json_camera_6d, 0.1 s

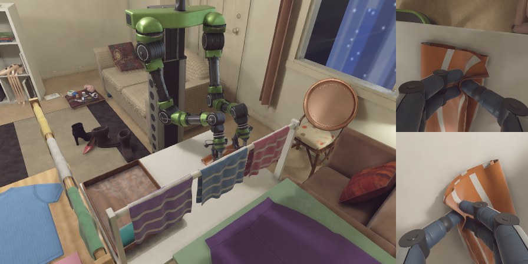R 103 144 1390, -7 75 66, -34 -64 69, 0, tips 0 -8 146, 12 5 147, -12 5 147. L 236 89 1478, -13 73 67, 59 60 -54, 0, tips 0 7 142, 12 -7 145, -12 -7 145. Base. Camera 1004, 5 -80 -59
{"right": {"position": [0.103, 0.144, 1.390], "rotation": [-0.939, 0.173, -0.299, -0.338, -0.636, 0.694], "gripper": 0.000, "thumb": [0.000, -0.008, 0.146], "index": [0.012, 0.005, 0.147], "middle": [-0.012, 0.005, 0.147]}, "left": {"position": [0.236, 0.089, 1.478], "rotation": [0.797, -0.327, 0.508, 0.590, 0.604, -0.536], "gripper": 0.000, "thumb": [0.000, 0.007, 0.142], "index": [0.012, -0.007, 0.145], "middle": [-0.012, -0.007, 0.145]}, "base": [0.000, 0.000, 0.000]}

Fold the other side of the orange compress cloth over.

{"right": {"position": [0.104, 0.146, 1.391], "rotation": [-0.938, 0.168, -0.302, -0.337, -0.642, 0.689], "gripper": 0.000, "thumb": [0.000, 0.007, 0.138], "index": [0.012, -0.007, 0.142], "middle": [-0.012, -0.007, 0.141]}, "left": {"position": [0.237, 0.091, 1.477], "rotation": [0.797, -0.327, 0.508, 0.590, 0.604, -0.536], "gripper": 0.000, "thumb": [0.000, -0.002, 0.138], "index": [0.012, 0.000, 0.141], "middle": [-0.012, 0.001, 0.141]}, "base": [0.000, 0.000, 0.000]}
